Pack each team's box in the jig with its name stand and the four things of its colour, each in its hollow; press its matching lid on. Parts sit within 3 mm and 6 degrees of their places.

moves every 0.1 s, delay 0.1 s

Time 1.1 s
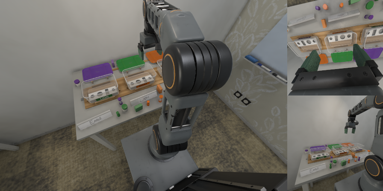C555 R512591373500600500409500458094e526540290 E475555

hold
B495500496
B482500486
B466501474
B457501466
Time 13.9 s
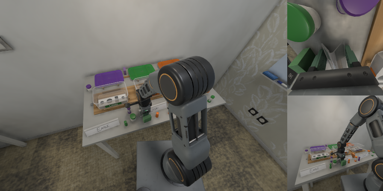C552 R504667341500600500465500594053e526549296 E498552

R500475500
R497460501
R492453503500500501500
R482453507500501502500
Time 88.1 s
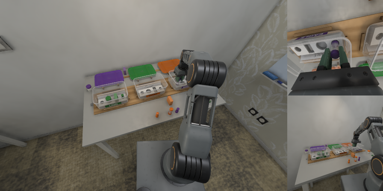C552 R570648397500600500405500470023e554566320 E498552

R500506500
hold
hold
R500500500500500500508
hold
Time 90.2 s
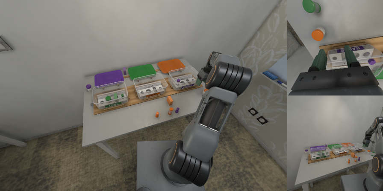C552 R612645383500600500405500470052e573567314 E498552

R528510491
R514505495
R505502498
hold
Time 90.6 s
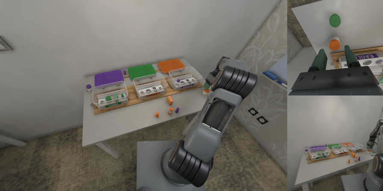C552 R622649380500600500405500470052e577569314 E498552

hold
R500511500
R500521500
R500524500
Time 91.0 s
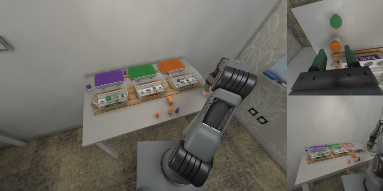C552 R622653380500600500405500470052e578571315 E498552

R500519500500500500487
R499512500
R499507500
R500503500
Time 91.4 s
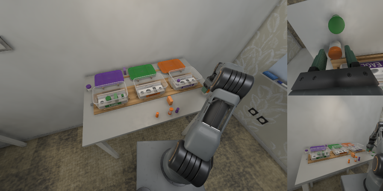C552 R622659380500600500405500470052e579573316 E498552

hold
hold
R500500500500500500494
hold
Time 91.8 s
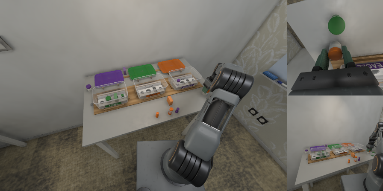C552 R622659380500600500405500470035e579573316 E498552

R500500500500500500496
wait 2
R498487500
R494473500
R482462500
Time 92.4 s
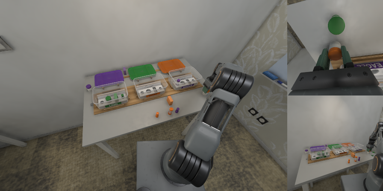C552 R621656380500600500405500470034e577571315 E498552

R470461499
R459467500
R452476499
R448484500
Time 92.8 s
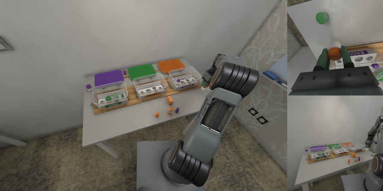C552 R608641380501600500405501470034e568560310 E498552

R446487499
R445489499
R446489499
R446488500
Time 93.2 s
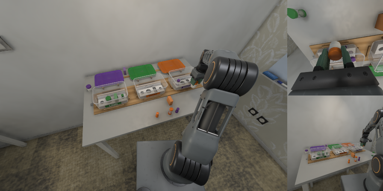C552 R586636380501600500405501470034e557553305 E498552

R446488500
R446488500
R446488500
R447488500
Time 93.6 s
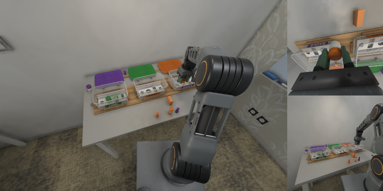C552 R563631380501600500405501470034e549550301 E498552

R446488499
R446489499
R446488500
R446489500
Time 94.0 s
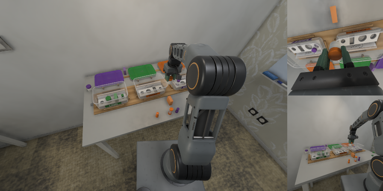C552 R538625379501600500405501470034e541549299 E498552

R447492500
R449504499
R455519500
R469535500
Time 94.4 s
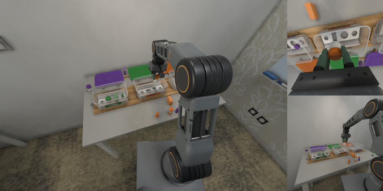C552 R519625379501600500405501470034e534550301 E498552

R483545500
R494543500500500501500
R499532500
R501517500
